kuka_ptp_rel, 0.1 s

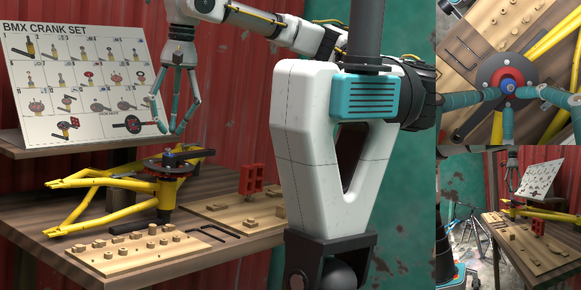R joints 101 29 -80 108 101 -100 57, 548 -36 228, 0 1 -100, 92 40 0, 22, tips 0 -17 200, 15 9 199, -15 9 200. Torso joints 309. Base. Camera -675 800 531, 76 -61 -22, -60 -79 11

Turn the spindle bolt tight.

PTP_REL {A1 -0.17, A2 -0.27, A3 0.27, A4 0.18, A5 -0.36, A6 -0.48, A7 -11.33}
GRIP(21.8)
